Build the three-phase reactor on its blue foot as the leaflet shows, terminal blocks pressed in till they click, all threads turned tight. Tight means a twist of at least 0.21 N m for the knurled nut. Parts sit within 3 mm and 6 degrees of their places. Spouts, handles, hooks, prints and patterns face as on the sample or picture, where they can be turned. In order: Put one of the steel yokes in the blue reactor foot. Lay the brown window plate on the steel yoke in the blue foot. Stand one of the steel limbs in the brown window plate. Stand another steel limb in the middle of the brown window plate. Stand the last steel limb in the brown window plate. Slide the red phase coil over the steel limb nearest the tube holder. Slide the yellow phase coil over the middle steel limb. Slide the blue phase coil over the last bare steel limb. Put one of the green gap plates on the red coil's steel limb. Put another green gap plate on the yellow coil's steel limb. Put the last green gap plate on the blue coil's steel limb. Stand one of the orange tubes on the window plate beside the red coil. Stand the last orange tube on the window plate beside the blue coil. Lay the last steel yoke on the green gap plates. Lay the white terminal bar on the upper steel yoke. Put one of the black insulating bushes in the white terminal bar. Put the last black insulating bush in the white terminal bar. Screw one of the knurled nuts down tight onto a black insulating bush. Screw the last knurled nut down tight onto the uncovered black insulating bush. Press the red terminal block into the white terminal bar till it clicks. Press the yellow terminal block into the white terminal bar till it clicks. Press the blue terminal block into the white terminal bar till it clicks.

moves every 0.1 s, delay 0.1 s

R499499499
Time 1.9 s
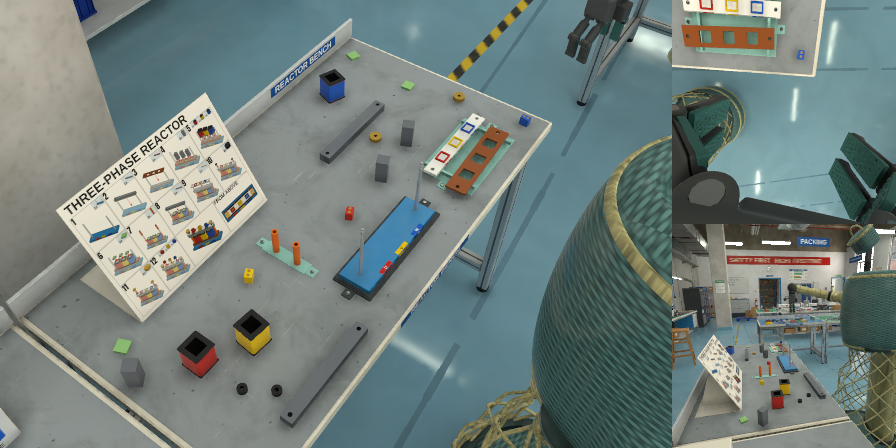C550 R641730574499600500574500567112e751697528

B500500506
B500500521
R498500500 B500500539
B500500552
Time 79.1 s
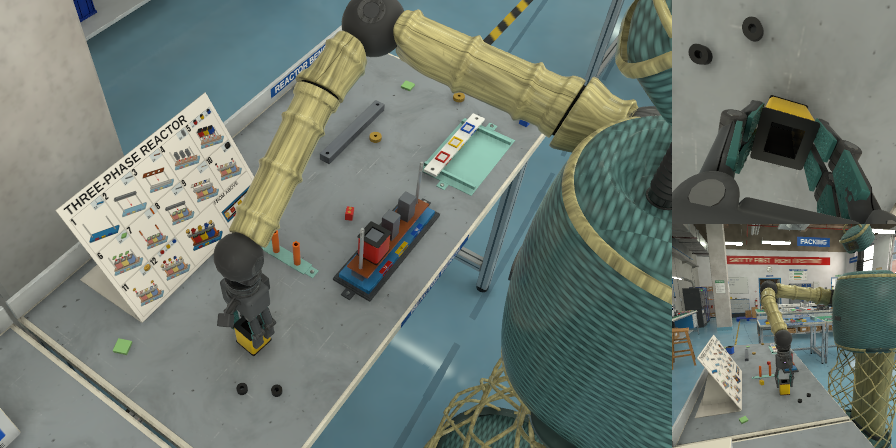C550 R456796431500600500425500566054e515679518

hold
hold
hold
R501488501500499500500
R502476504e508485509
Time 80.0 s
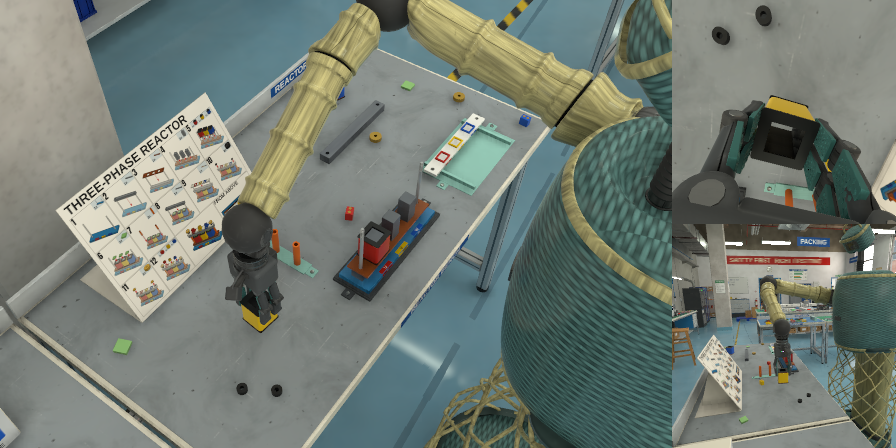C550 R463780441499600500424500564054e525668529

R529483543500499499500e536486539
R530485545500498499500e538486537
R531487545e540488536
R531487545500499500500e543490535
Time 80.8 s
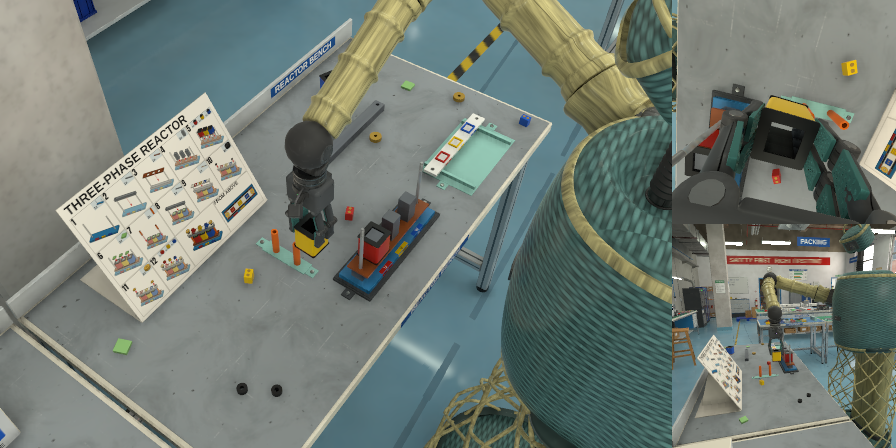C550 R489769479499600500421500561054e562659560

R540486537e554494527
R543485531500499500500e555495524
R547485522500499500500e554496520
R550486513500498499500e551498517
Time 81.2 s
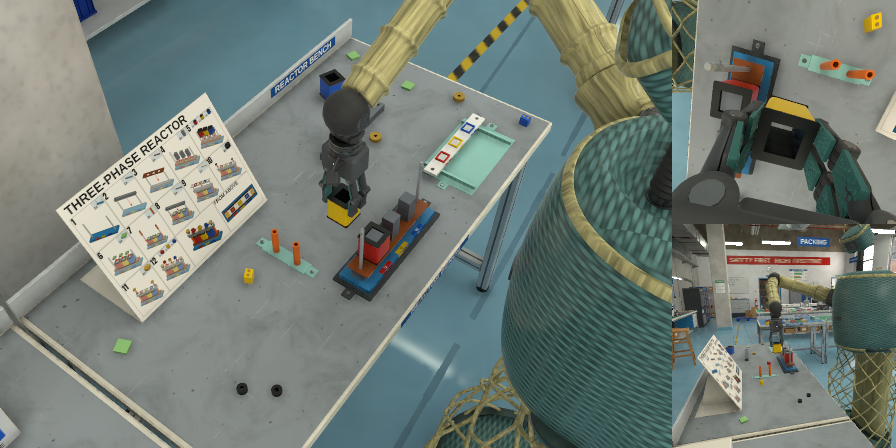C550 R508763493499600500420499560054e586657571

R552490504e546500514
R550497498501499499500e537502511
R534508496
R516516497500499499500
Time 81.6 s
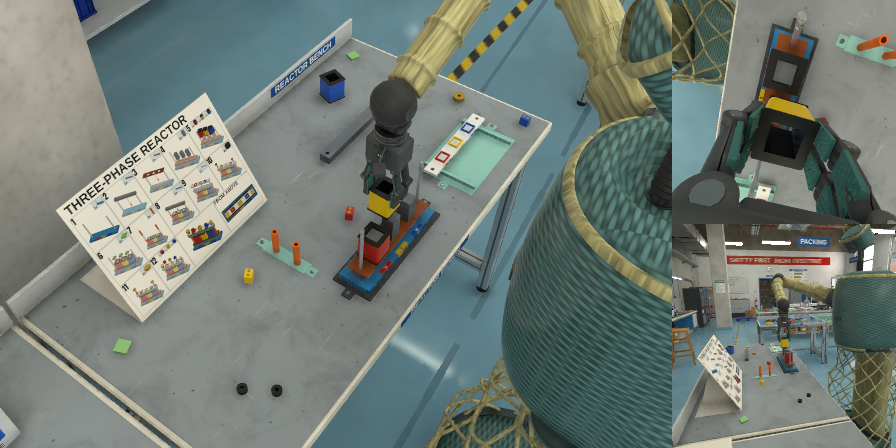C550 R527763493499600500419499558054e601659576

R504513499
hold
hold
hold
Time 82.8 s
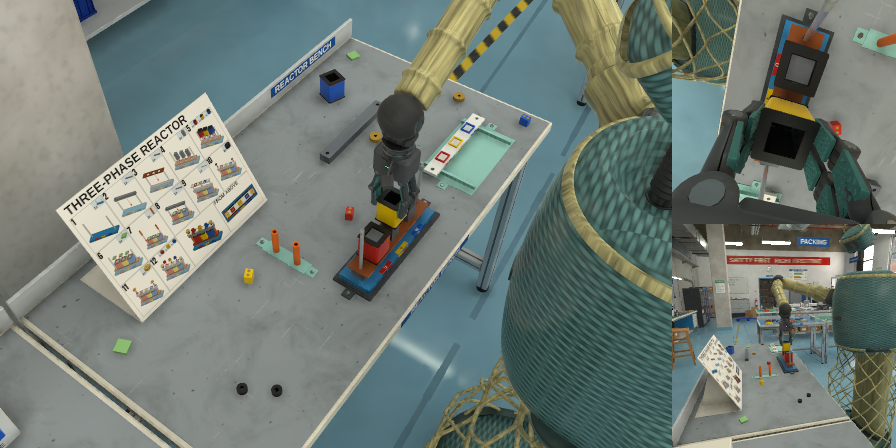C550 R528770493500600500418500557054e599661576

hold
hold
hold
R500508499
R500518499e492512501
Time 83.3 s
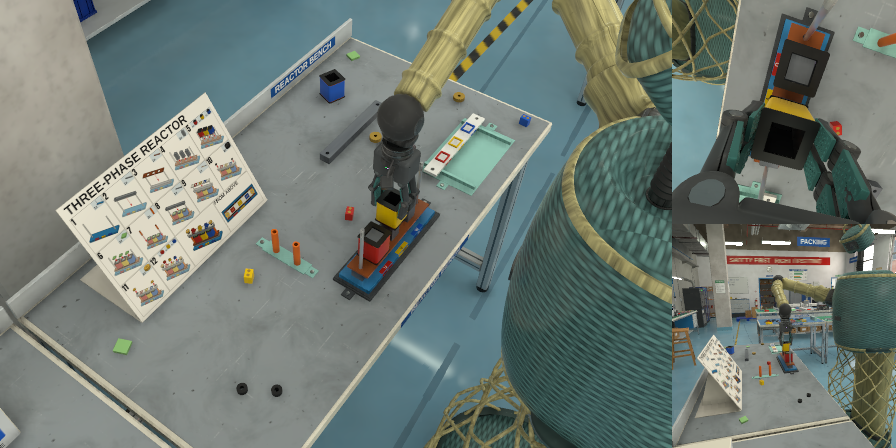C550 R528770493500600500418500557054e598662576

R500524500
R500525500
R501519499
R500511499
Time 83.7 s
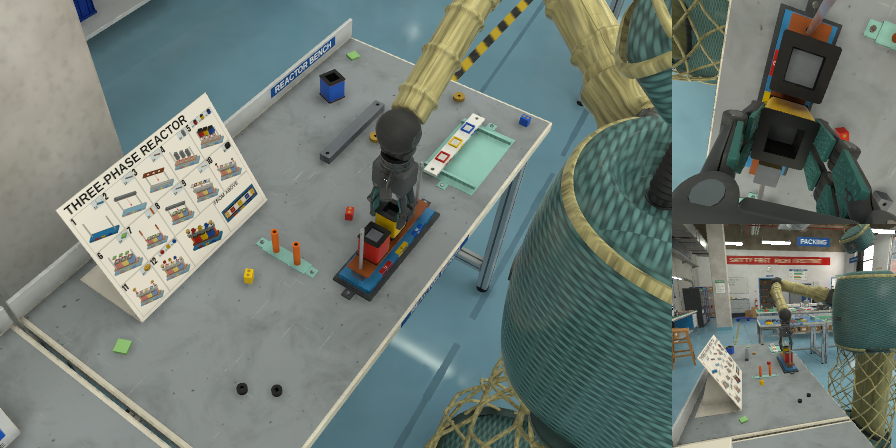C550 R528781493500600500418500558054e594668576

R500503499
hold
hold
hold
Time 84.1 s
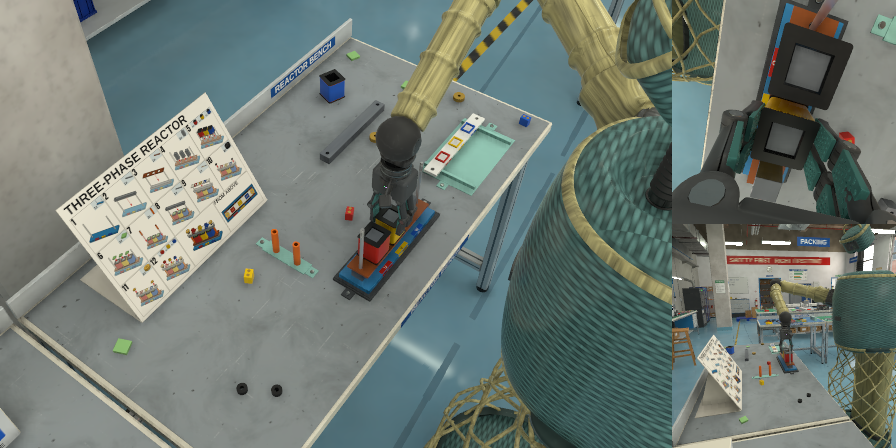C550 R528783493500600500418500558054e593668576

R500500500500500500512
hold
hold
hold
R500494499
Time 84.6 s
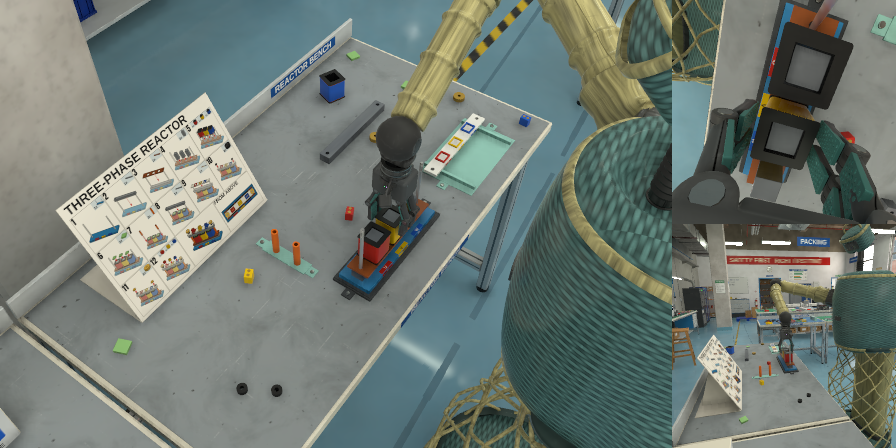C550 R528783493500600500418500558066e593668576

R500483499e508494501
R498475507500501500500
R495472521500502500500
R491477534500503500514
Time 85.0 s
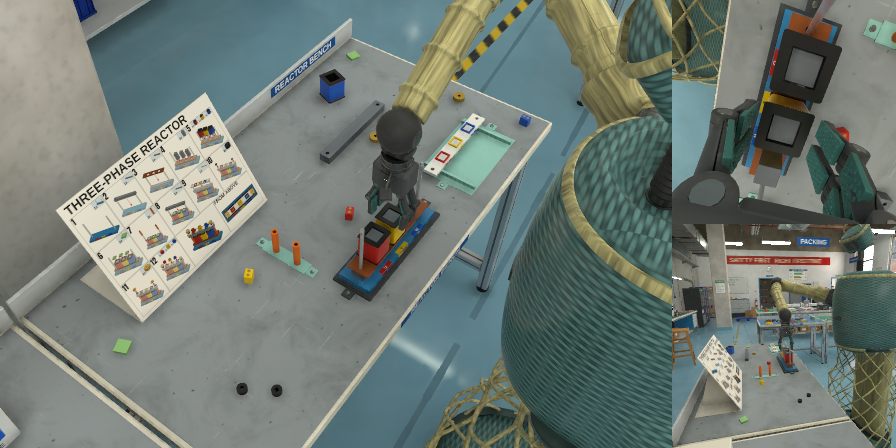C550 R528776496500600500419500558066e601664577

R488486545500504500500e535502507
R487494550500504500500e532508507
R487498551500504500500e528507506
R487500551501504500500e521507504
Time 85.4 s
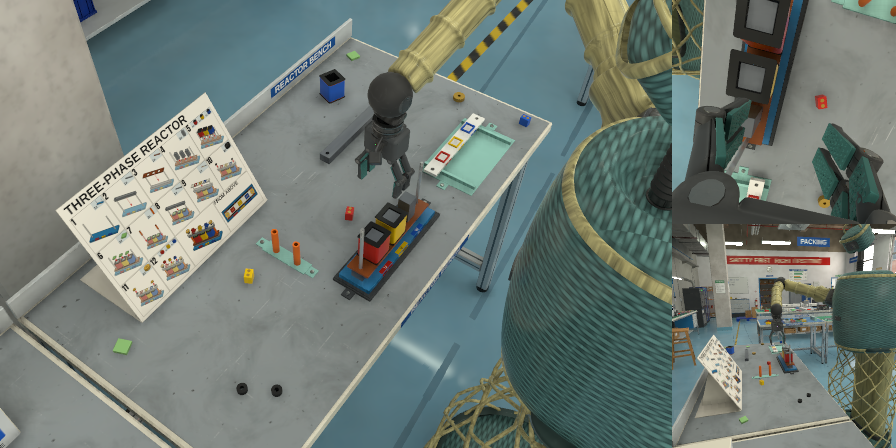C550 R523770515500600499422500563080e615666580

R487501551501504500500e516509503
R487503551501504500500e514507503
R487504551501504500500e509506502
R487505551501504500500e506506502
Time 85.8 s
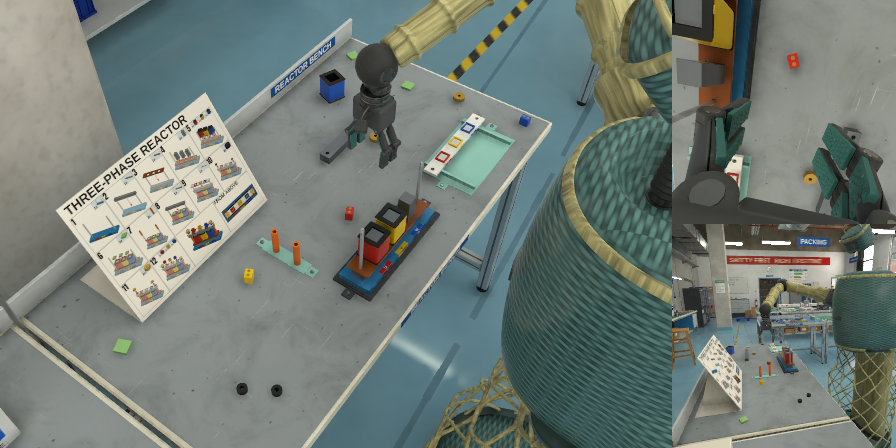C550 R517771538500600499426500567080e621669581

R487505551501504500500e505506502
R487505551501504500500e501505501
R487505551501504500500e498505501
R486505551501504500500
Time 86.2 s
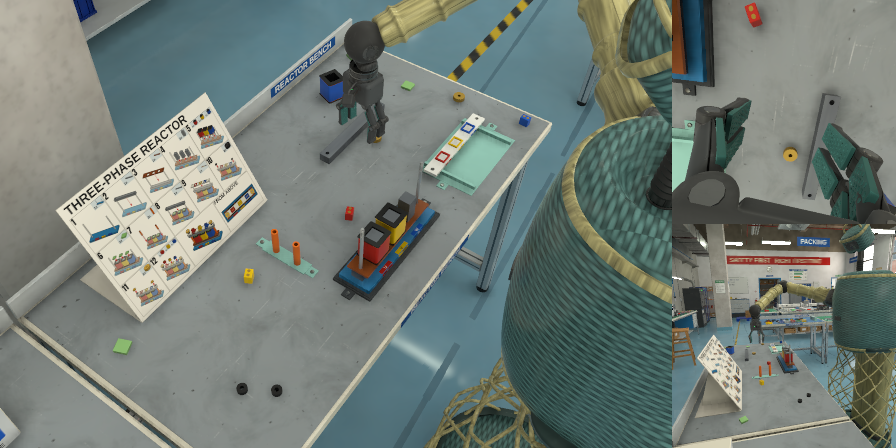C550 R511773560500600499430501572080e622672582

R486506551501504501500
R487506551501504501500
R487505551501504500500e488506500
R487505551501504500500e485507500
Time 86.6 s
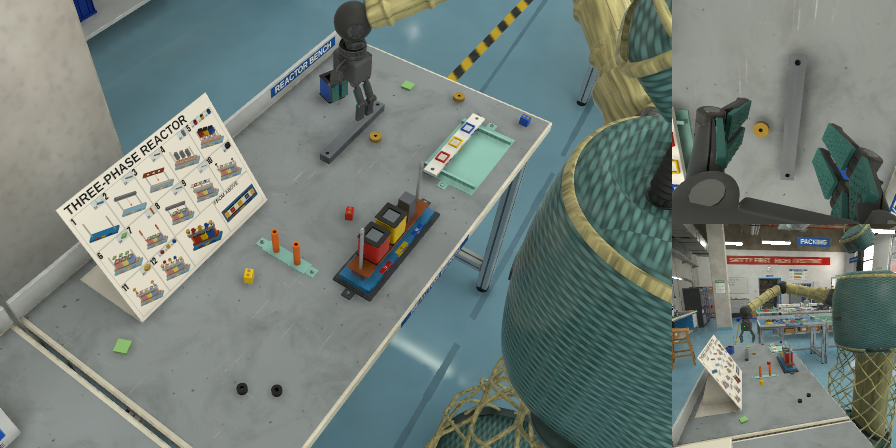C550 R506775583500600499435501576080e617674582

R486507550501504500500e483509500
R486506550501504501500
R487507551501504501500
R487507550501504500500
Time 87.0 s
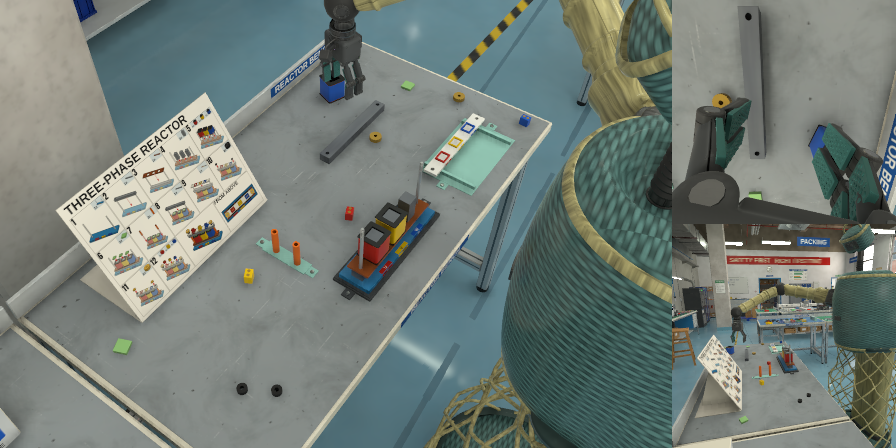C550 R500778605500600498439501580080e609678582

R487509549502504500500
R488511539502504500500e476514497
R492513525e483515498
R496511512
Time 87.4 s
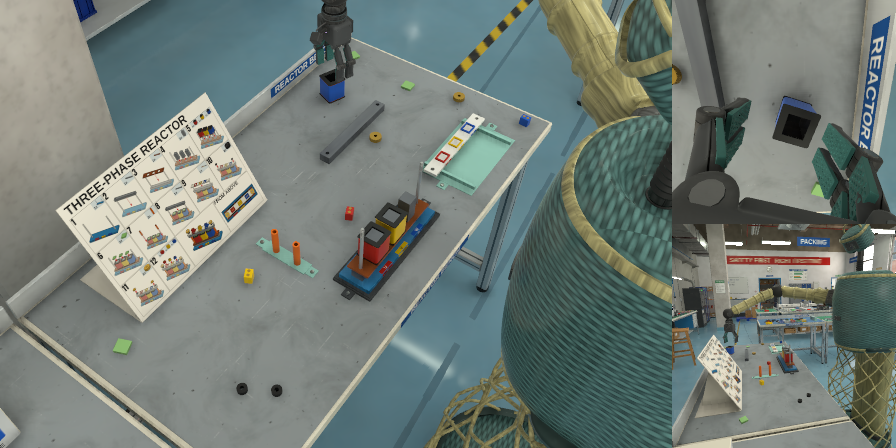C550 R495783624500600499444501583080e599683581

R499505503
hold
hold
hold
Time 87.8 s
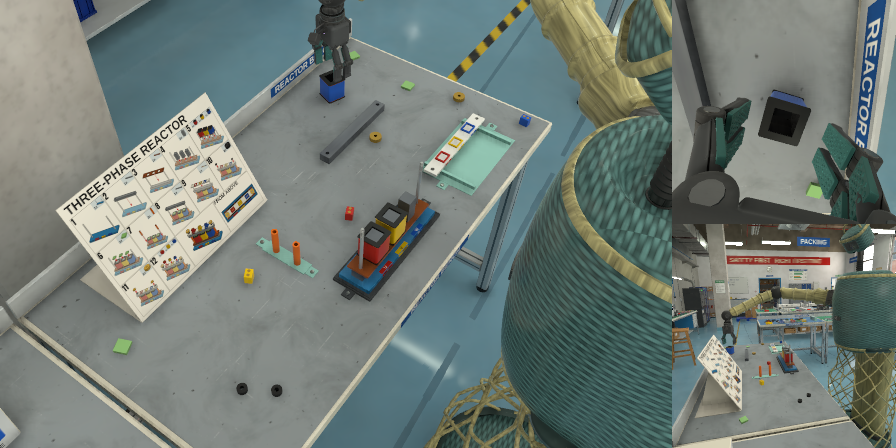C550 R495785626500600500444500583080e598684580

R499500499
hold
R499499498
hold
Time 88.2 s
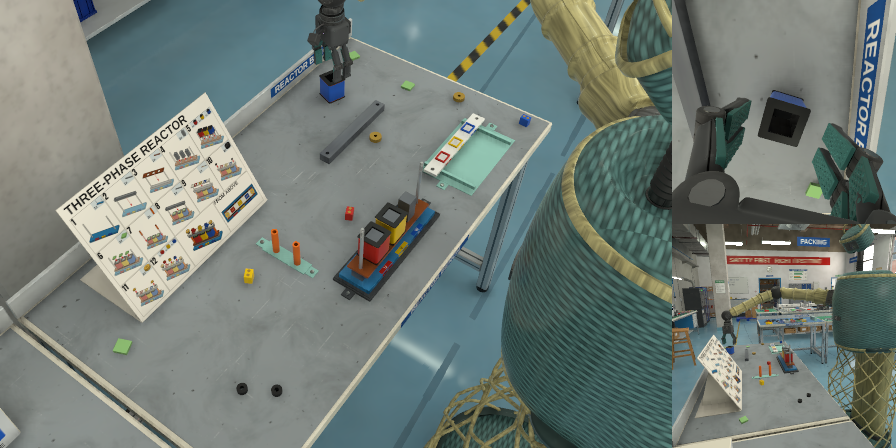C550 R495785626500600500444500583080e598684580

R499499499
hold
hold
R500506499
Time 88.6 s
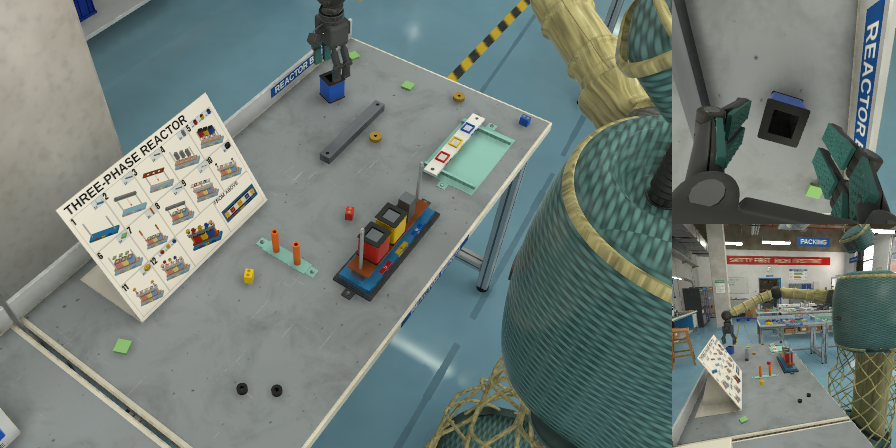C550 R494785626500600500444500583080e597684580

R501513499
R501518499
R500519499
R500515499
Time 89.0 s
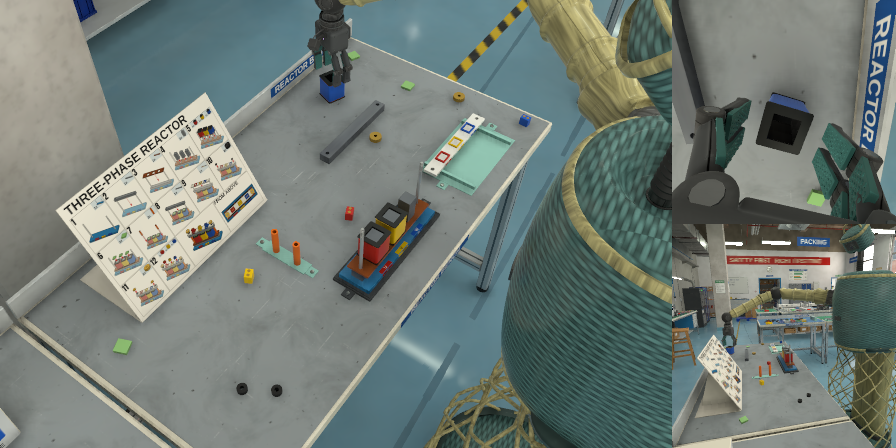C550 R495791626500600500444500583080e596687580

R500511499
R500505499
hold
hold
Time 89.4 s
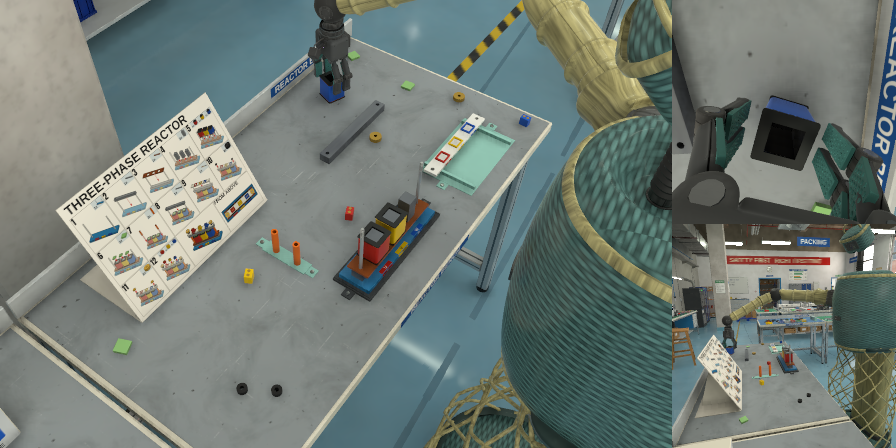C550 R494796626500600500444500583080e595689580

R500499499500501500460
R500499499500501500460
R500499499500500500461
hold
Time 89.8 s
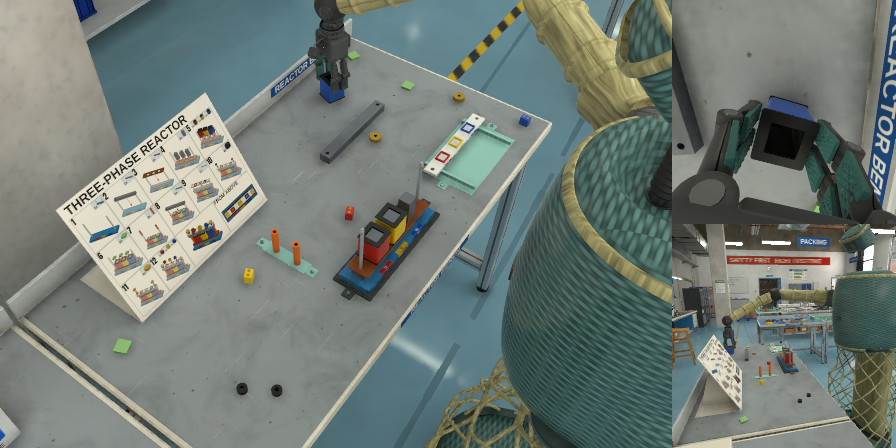C550 R494795626500600500445500583054e595688580

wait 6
R500499500
R501498500
hold
hold
hold
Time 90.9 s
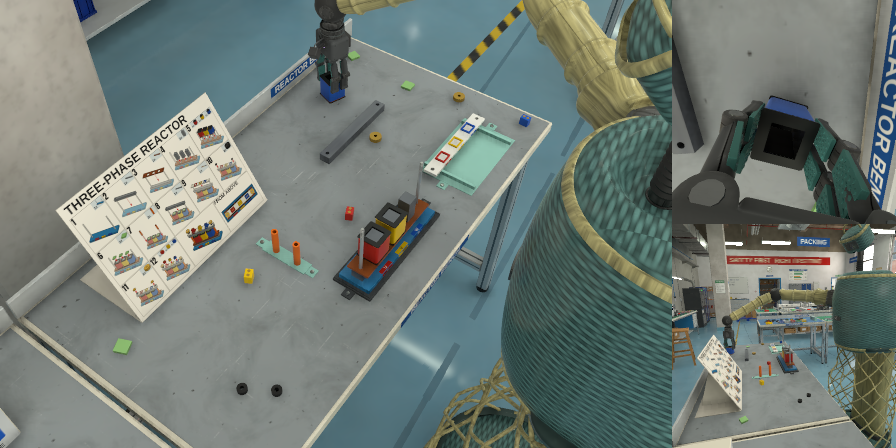C550 R495795626500600500445500583054e595688580

R500490494
R500481487500499500500e511492502
R502477471500497500500
R503478457500496500500
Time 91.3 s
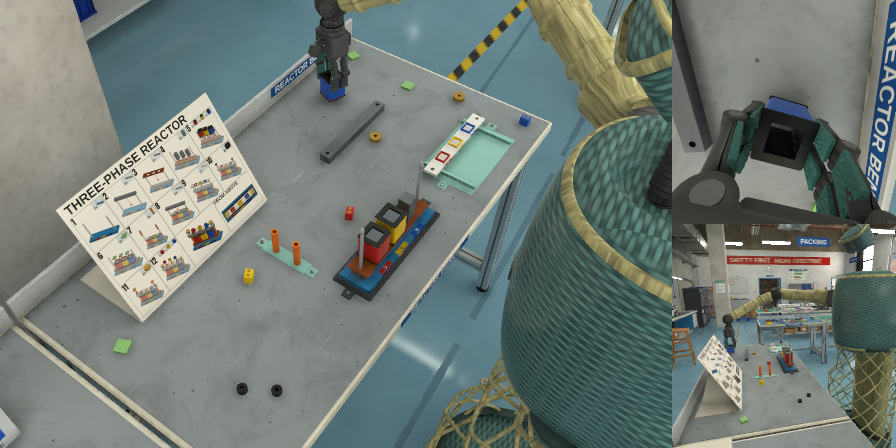C550 R495790620500600500443500582054e599685581

R503481449500496500500
R503484448499497500500
R503486447499496500500e514489501
R504486447499496500500e511492501
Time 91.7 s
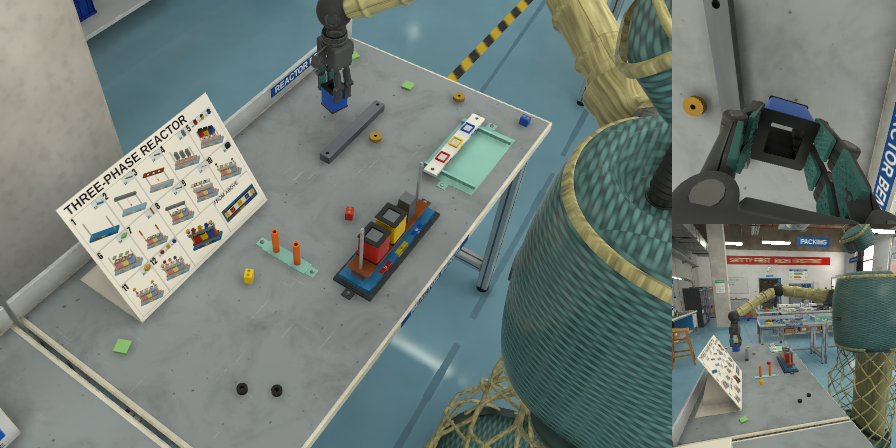C550 R496784598499600500438499579054e606678581

R504487447500496500500e508491500
R503487447500496500500
R503486447499496500500
R504487447499496499500
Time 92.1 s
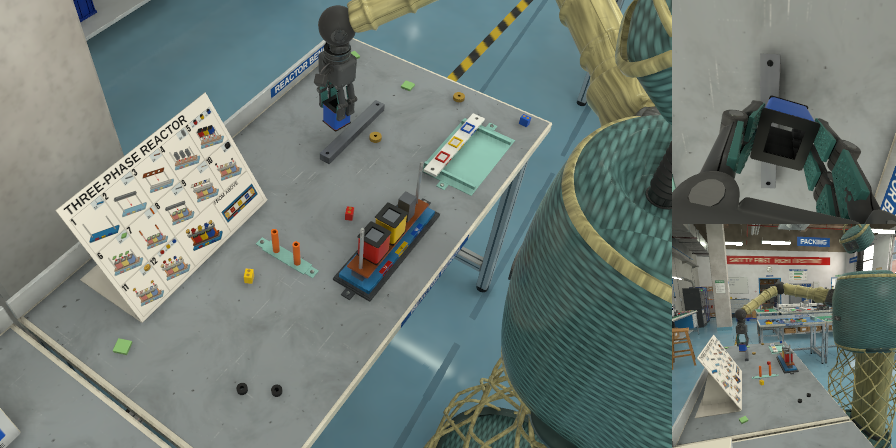C550 R498779576499600500434499575054e609673581

R505487448500496499500e499491498
R505487448500496500500e499493498
R506486448499496500500e499492498
R509486448499496500500
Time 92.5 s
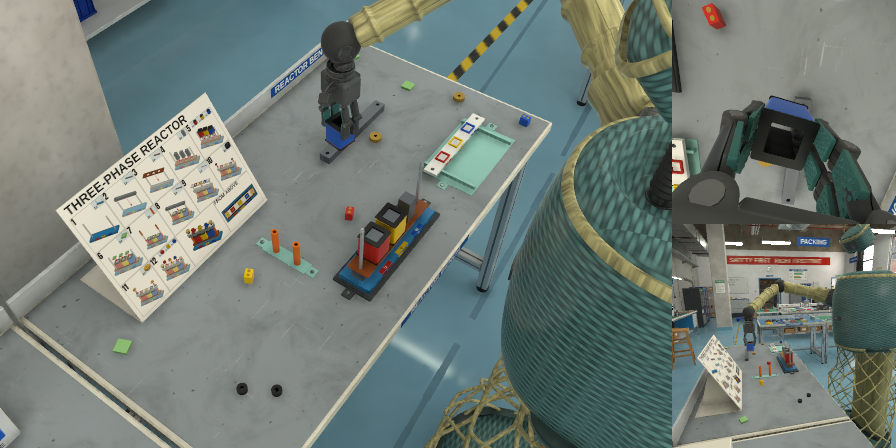C550 R501774554499600501429499571054e609669580

R511486449499496500500
R513486449500496499500
R516485450500496499500e497491497
R519485452499496500500
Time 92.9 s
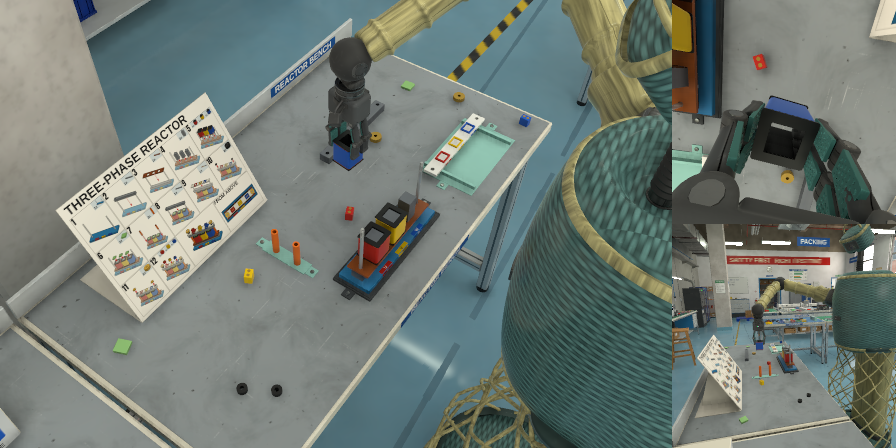C550 R507769532500600501425499566054e608664578

R526485456499496500500
R532485461500496499500e510492499
R538485467500496499500e520497502
R542487472499496500500
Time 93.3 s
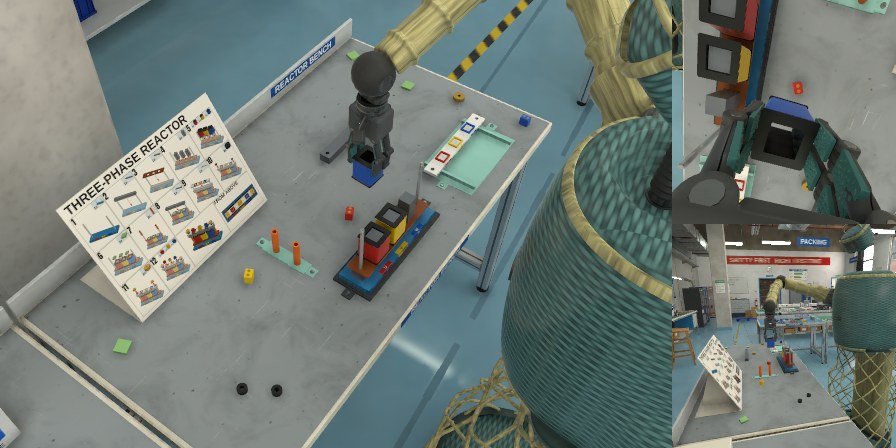C550 R520763515500600501421499562054e613661578

R545492477499496500500
R543499480499496499500e526507503
R529509486
R514515493500499499500
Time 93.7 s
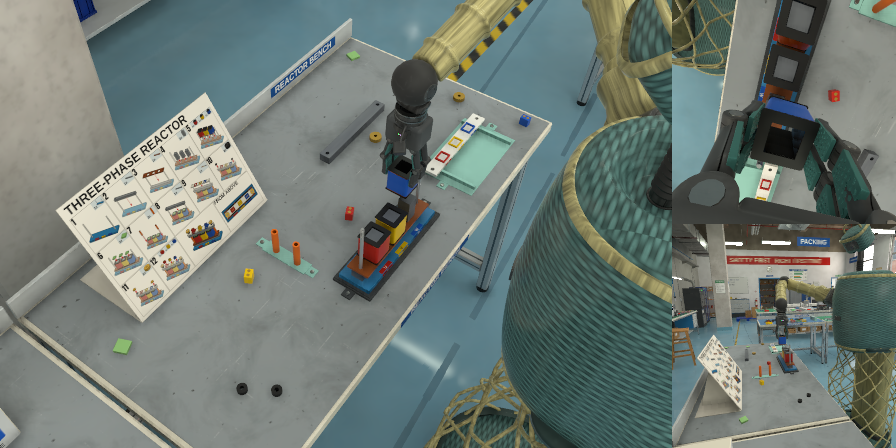C550 R537763507499600500418499558054e623663580

R504511497
hold
hold
hold
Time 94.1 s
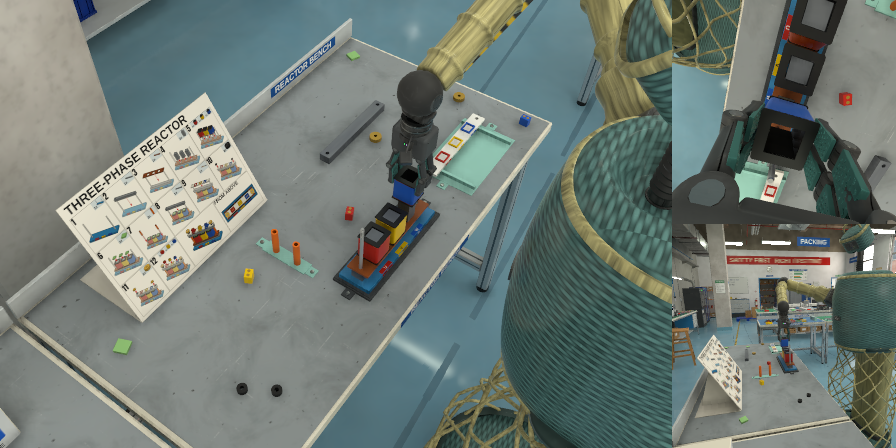C550 R538766507500600500418500557054e622664580

R500499500
R500501500
R500502499
R500503499
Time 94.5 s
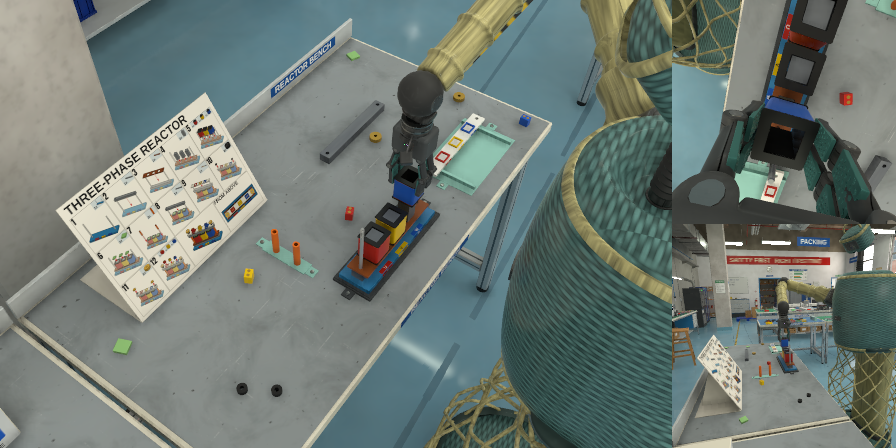C550 R538767507500600500418500557054e622664580

R500504499
R500504500
R500503500
R500501499
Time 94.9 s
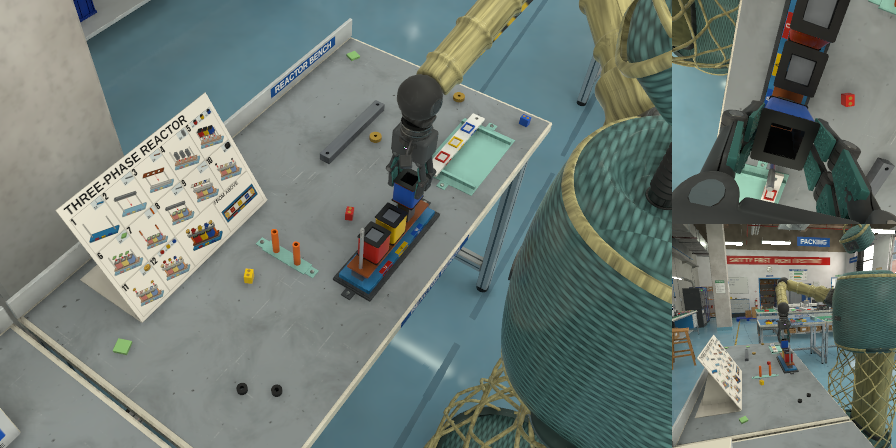C550 R538769507500600500418500557054e621665580

hold
hold
R500508499
R500518500e492509501
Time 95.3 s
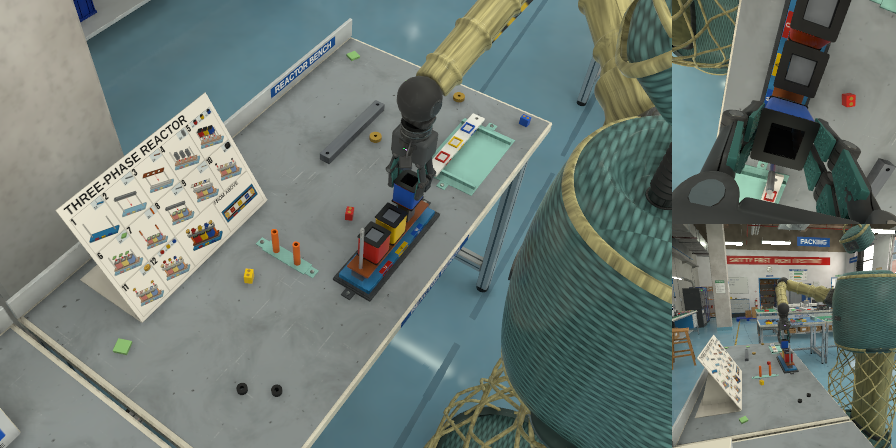C550 R538771507500600501418500557054e620665580

R500524500e489513501
R500525500e490512502
R500519499
R500510499
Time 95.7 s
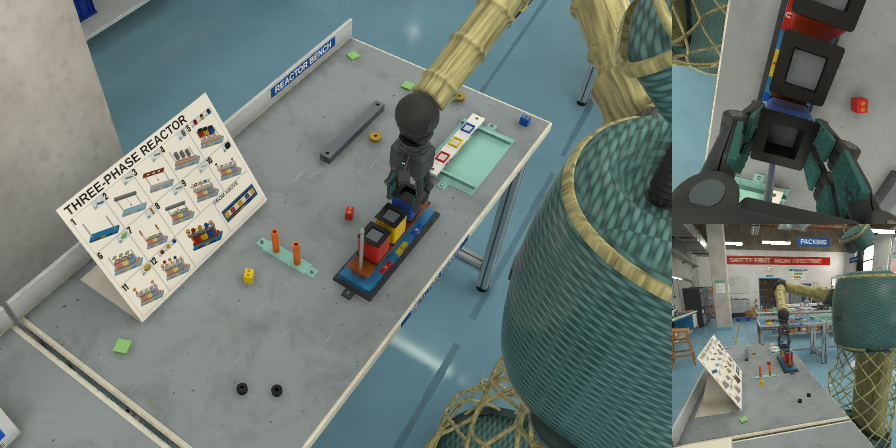C550 R538782507500600500418500557054e615670581

R500503499
hold
hold
R500499500500500500512
hold
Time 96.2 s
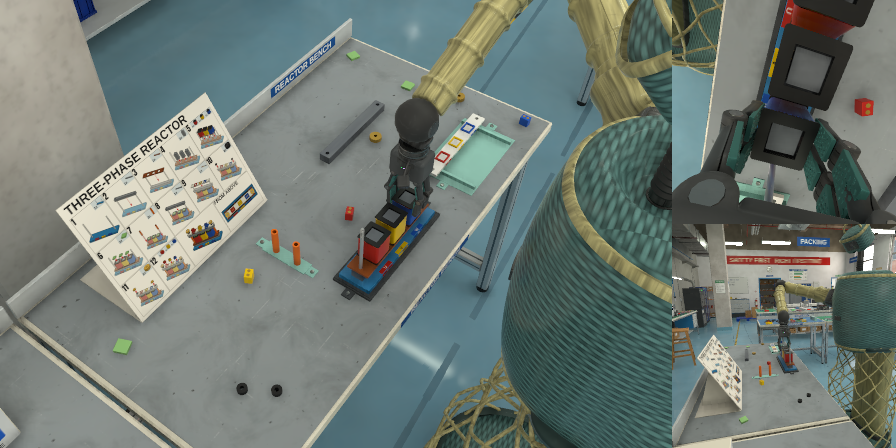C550 R538783507500600500418500557054e615671581

hold
hold
R500498499
R500488499
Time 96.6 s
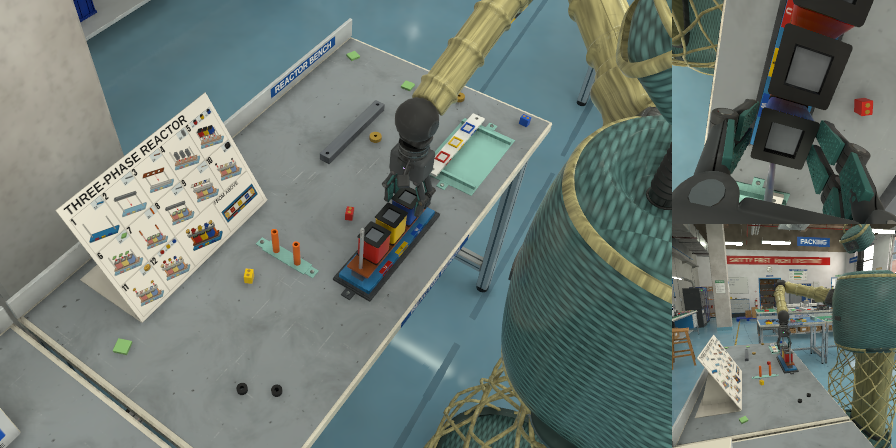C550 R538783507500600500418500557066e615670581

R498478498
R485475492500503500500e489486495
R471477484500507499500e466484491
R458486478500510499500e448483487
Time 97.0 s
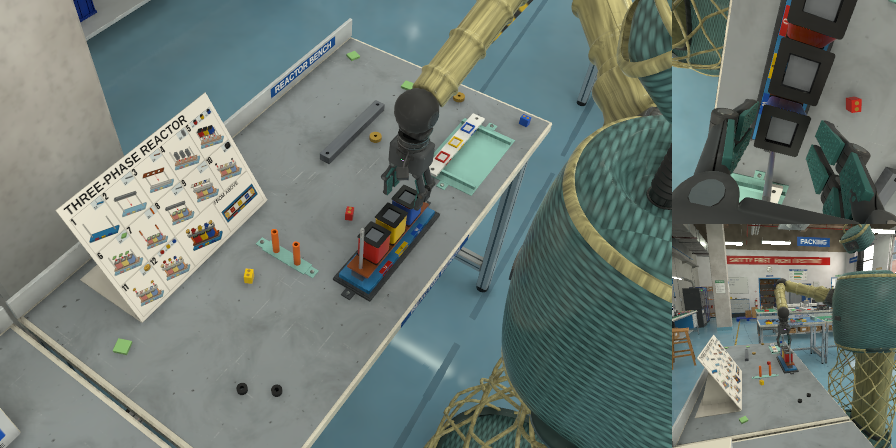C550 R534774504500600500420500560066e610665579

R453495474500510500500e439488483
R452500473500510500500e439492481
R452501474500510500486e441496479
R452503474500510501500e445497478
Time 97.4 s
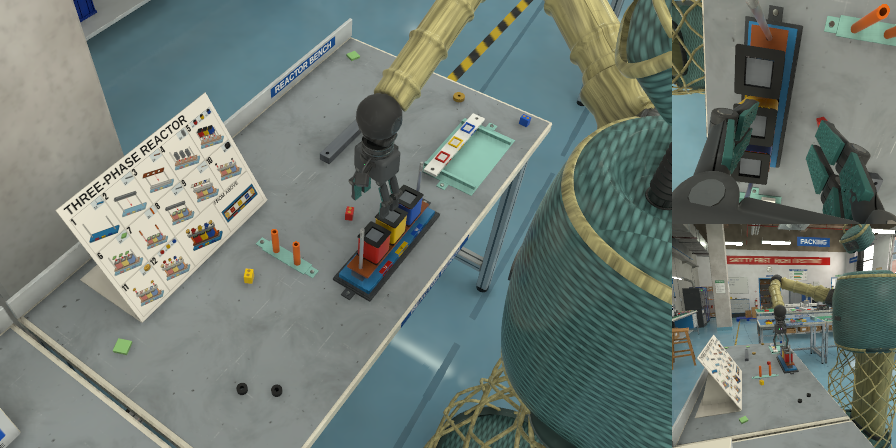C550 R514772493501600501430500572066e583660571

R451503474500510501500e449499477
R451503474500510501500e451501475
R451503474500510501500e453503474
R452503474500510501500e456504474
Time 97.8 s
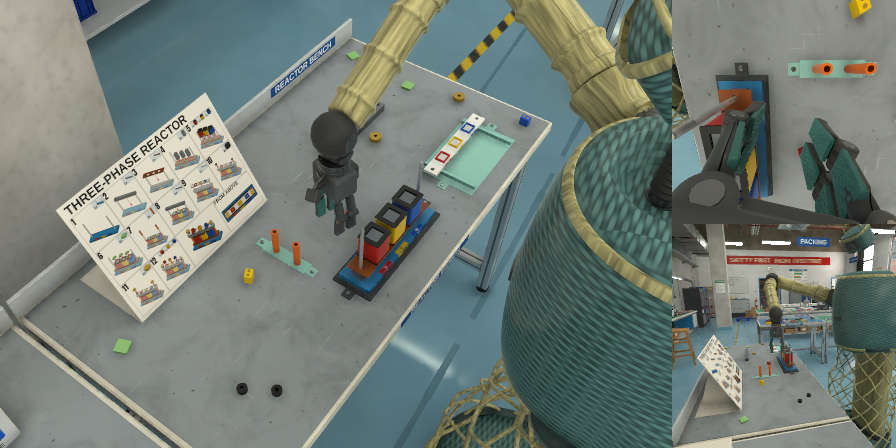C550 R493773482501600501442500581052e561660560

R452503474500510501500e458506473
R452503475500511501500e460507471
R452503475500510501500e462507470
R452503475500510501500e463508469
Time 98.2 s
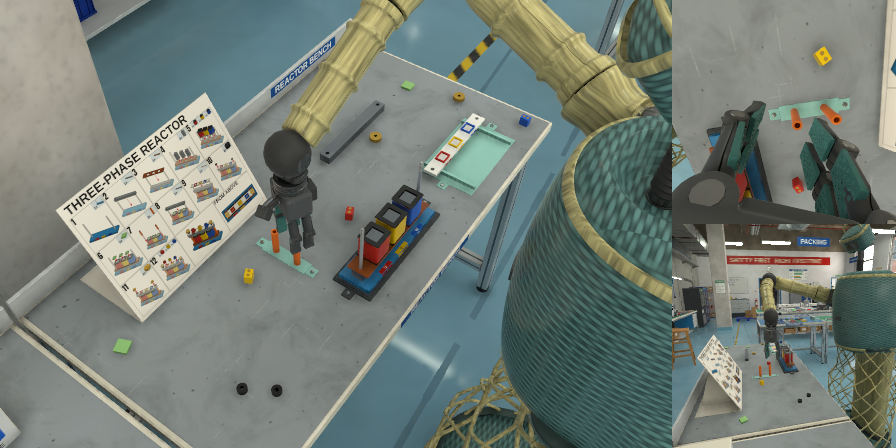C550 R472774471501600500455500589052e543663547

R451503474500510501500e465510469
R451503474500510501500e466511467
R451503475500510501500e468511466
R451503475500510501500e469513465
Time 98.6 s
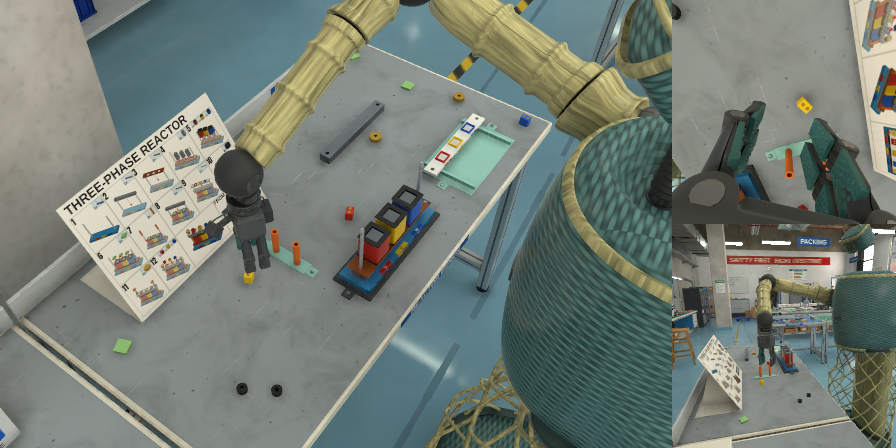C550 R451775459501600500469500595052e528668532

R451504475500511501500e470514463
R451503475500510501500e471514461
R451503475500510501500e473515460
R451503475501510502500e474518458
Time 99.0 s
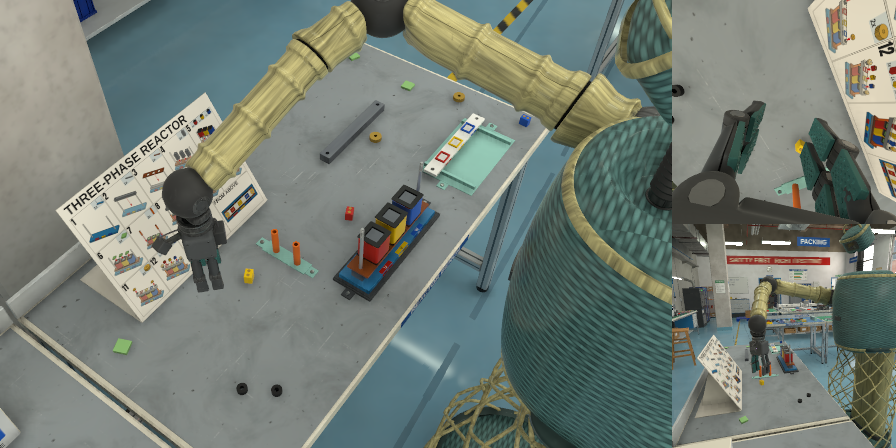C550 R430777448502600499484501599052e515674515

R452504475501510502500
R452504475500510501500
R451506475500510501500e478525449
R453512476501510501500e480532446
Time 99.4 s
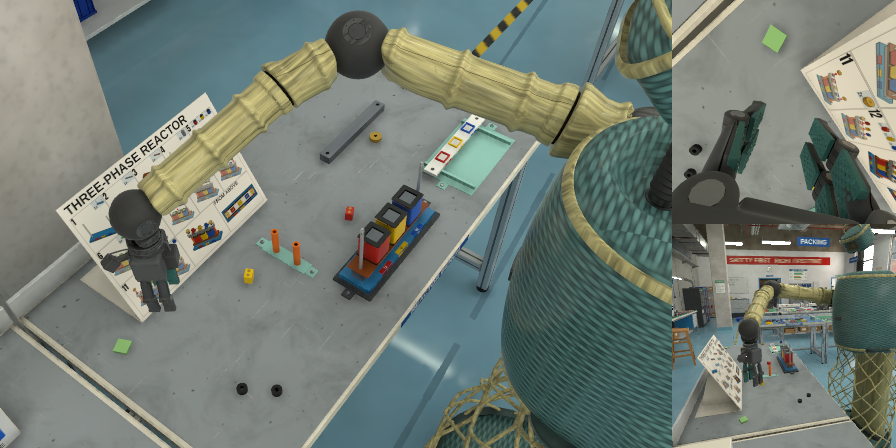C550 R409778436501600499499501600052e504684494

R456520478501510502500
R464531482501510502500
R473539487501510502500
R485537494501507501500
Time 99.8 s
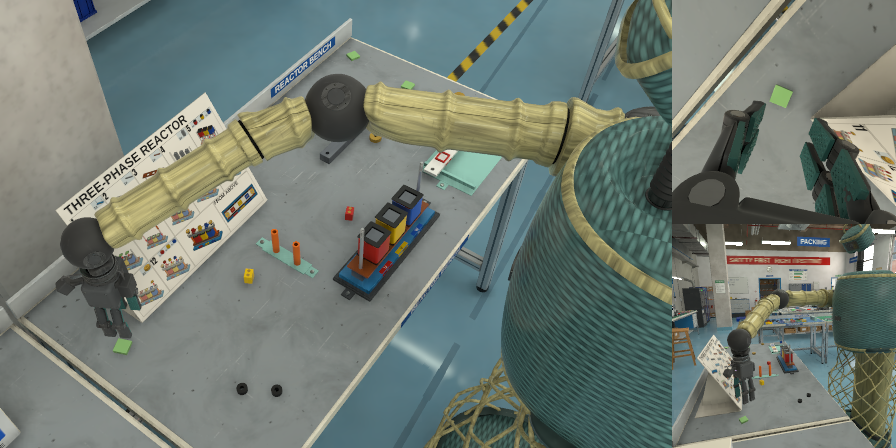C550 R392788427501600499514501599052e498701470

R494529500500504501500
R499516503
hold
R500499501501500501500
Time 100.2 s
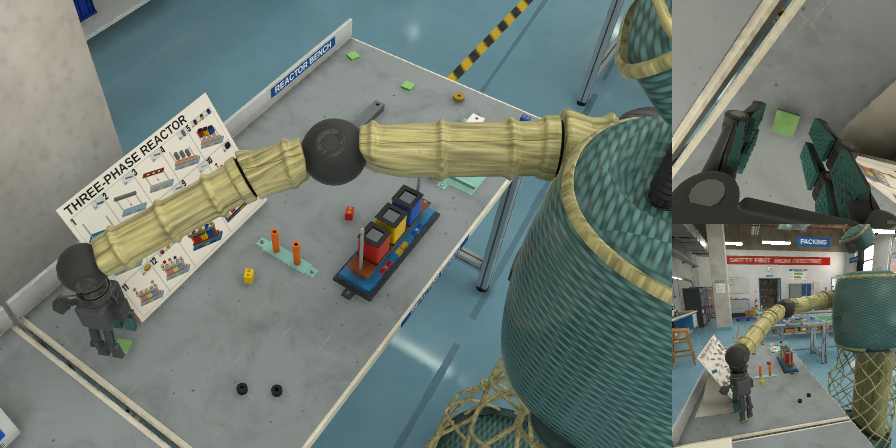C550 R389799426501600499520501598052e498707465

hold
hold
hold
hold
R500501501
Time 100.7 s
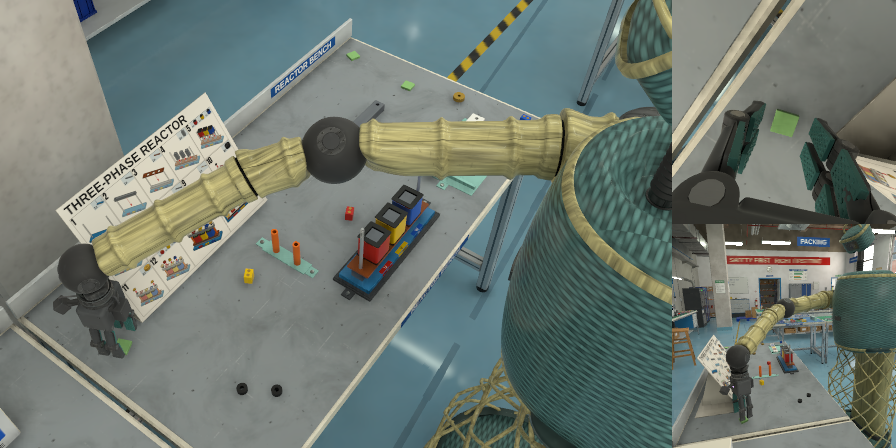C550 R389798426500600499520501598052e498707466

hold
hold
hold
R501507500
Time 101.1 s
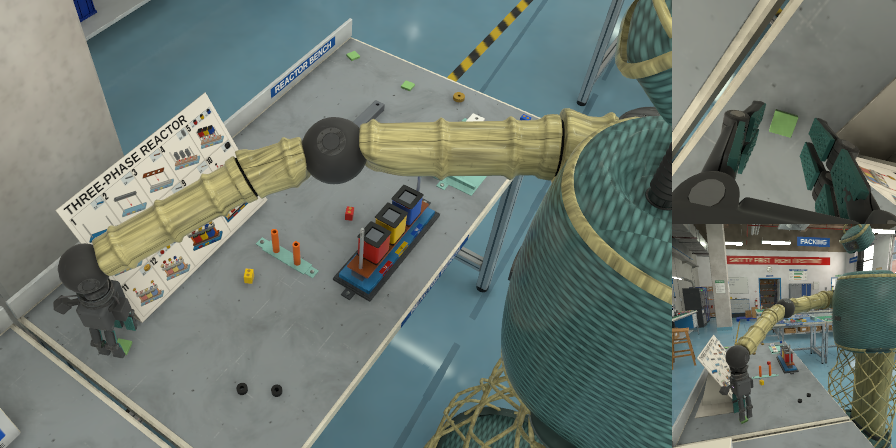C550 R389799426500600499520501598052e498707466

R501514500e502513500
R501514500e501513499
R500510500500501500500
R500506499
